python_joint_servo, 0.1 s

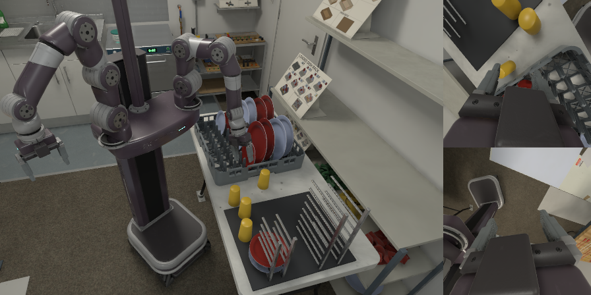R joints 75 -5 8 125 0 52 -75, 126 -446 439, 0 -1 -100, 0 -100 1, 94. L joints 20 1 72 100 -42 -17 -59, 363 254 191, 38 -7 -92, -92 -15 -36, 70. Torso joints 804. Base. Camera 955 -538 1083, -52 56 -65, 72 70 3
right.servo_j([1.317, -0.088, 0.141, 2.181, -0.003, 0.901, -1.316])
right.gripper.move(0.094)
left.servo_j([0.349, 0.011, 1.253, 1.749, -0.736, -0.289, -1.029])
left.gripper.move(0.070)
torso.move(0.804)
base.move(0.000, 0.000, 0.000)

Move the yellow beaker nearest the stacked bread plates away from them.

right.servo_j([1.318, -0.087, 0.141, 2.180, -0.003, 0.902, -1.317])
left.servo_j([0.205, 0.038, 1.265, 1.681, -0.556, -0.286, -0.901])
